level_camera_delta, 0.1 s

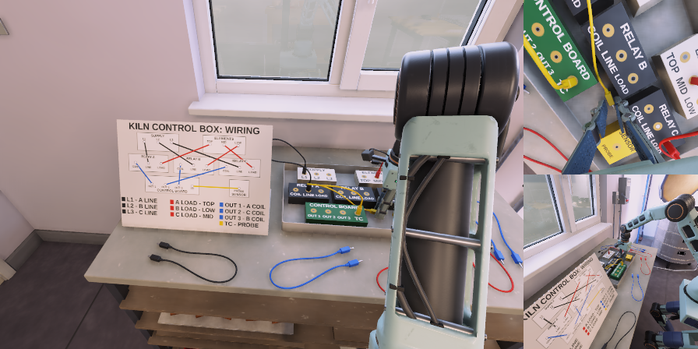R 351 559 520, 1 100 3, 33 -3 94, 18. Base. Camera 588, 0 63 77, 100 0 0

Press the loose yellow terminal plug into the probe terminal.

R503501499500500500482 B500500500
